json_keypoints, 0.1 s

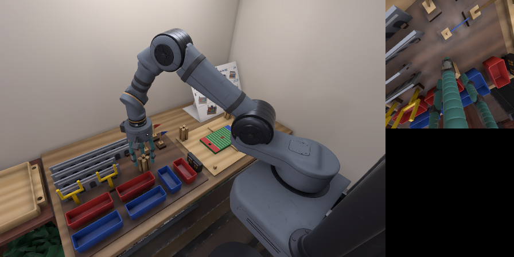R 543 253 80, -1 -1 -100, 15 -99 0, 64. Base. Camera -6 460 719, 59 -51 -63, -61 -79 6
{"arm": {"points": [544.4, 253.6, 200.4, 536.5, 294.7, 80.3, 549.4, 211.3, 80.6]}, "base": [0.0, 0.0, 0.000]}

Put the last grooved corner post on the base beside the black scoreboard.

{"arm": {"points": [544.1, 253.4, 195.4, 536.5, 294.7, 75.4, 549.4, 211.3, 75.5]}, "base": [0.0, 0.2, 0.000]}
